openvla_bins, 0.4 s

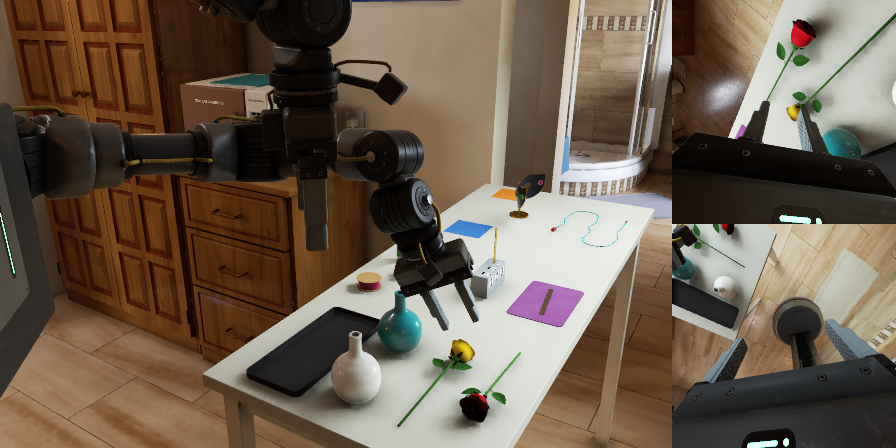R -26 -8 656, 3 93 36, 12 35 -93, 110. L 193 147 981, 46 83 32, -86 33 39, 40. Camera 613, -3 -93 -36

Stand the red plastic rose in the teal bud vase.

128 128 128 128 128 128 255 164 160 120 160 158 163 92
